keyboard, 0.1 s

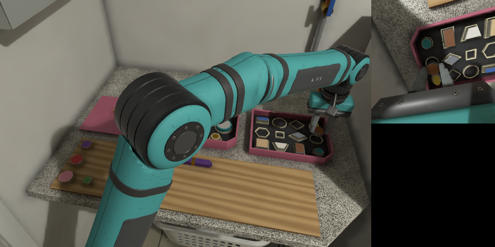R 397 620 642, -1 100 0, -98 -1 21, 31. Camera 678, -2 68 74, 100 2 0

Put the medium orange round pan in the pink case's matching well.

> x8
